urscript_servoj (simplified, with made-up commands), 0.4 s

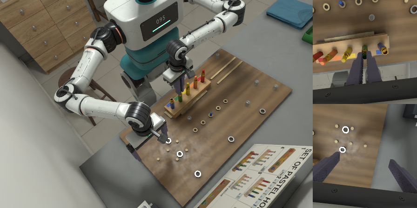R joints 92 58 -79 89 -89 102 -152, 494 -358 175, 0 0 -100, 6 -100 0, 128. L joints 96 -2 -87 91 96 -93 97, 357 -90 149, 0 0 -100, 6 -100 0, 10. Torso joints 337. Base. Camera 809 -448 970, -48 24 -84, 62 77 -14
right: servoj([1.5991, 1.0064, -1.3841, 1.5473, -1.5611, 1.7806, -2.6588])
right: rq_move(0)
left: servoj([1.6690, -0.0376, -1.5214, 1.5965, 1.6712, -1.6157, 1.7000])
left: rq_move(235)
set_torso([0.337])
set_base([0.000, 0.000, 0.0000])

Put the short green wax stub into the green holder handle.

left: servoj([1.6652, -0.0325, -1.5181, 1.5976, 1.6731, -1.6126, 1.6963])
left: rq_move(215)
set_base([0.000, 0.000, -0.0003])
